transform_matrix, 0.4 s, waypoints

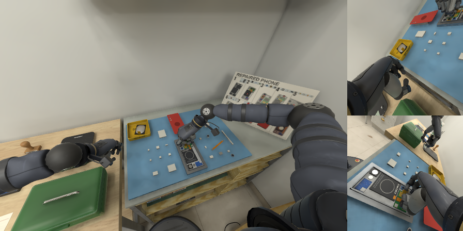R 453 -165 919, -4 2 -100, -5 100 2, 4, tips 18 33 107, 18 59 108, 7 44 66, -10 41 59, -22 41 54. L 440 168 969, 0 0 -100, -90 43 0, 6, tips 18 -32 106, 18 -61 108, 7 -43 74, -10 -40 66, -21 -39 59. Base. Camera 131 -20 1458, 71 -18 -68, -24 -97 0
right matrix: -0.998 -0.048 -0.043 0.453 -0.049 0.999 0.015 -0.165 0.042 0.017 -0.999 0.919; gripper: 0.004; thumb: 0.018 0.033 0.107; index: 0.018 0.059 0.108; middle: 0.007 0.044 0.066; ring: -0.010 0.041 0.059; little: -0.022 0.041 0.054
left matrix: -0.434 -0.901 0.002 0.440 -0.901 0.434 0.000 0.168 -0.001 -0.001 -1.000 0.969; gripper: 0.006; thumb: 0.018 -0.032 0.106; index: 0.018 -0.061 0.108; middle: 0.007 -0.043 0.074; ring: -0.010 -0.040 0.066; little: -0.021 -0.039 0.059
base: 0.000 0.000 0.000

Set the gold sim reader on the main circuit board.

right matrix: -0.998 -0.048 -0.040 0.453 -0.049 0.999 0.017 -0.165 0.039 0.019 -0.999 0.917; gripper: 0.000; thumb: 0.018 0.035 0.105; index: 0.019 0.056 0.107; ring: -0.011 0.041 0.059; little: -0.021 0.041 0.054
left matrix: -0.447 -0.894 -0.003 0.440 -0.894 0.447 -0.002 0.168 0.003 0.001 -1.000 0.969; middle: 0.007 -0.044 0.073; ring: -0.010 -0.040 0.065; little: -0.021 -0.039 0.060
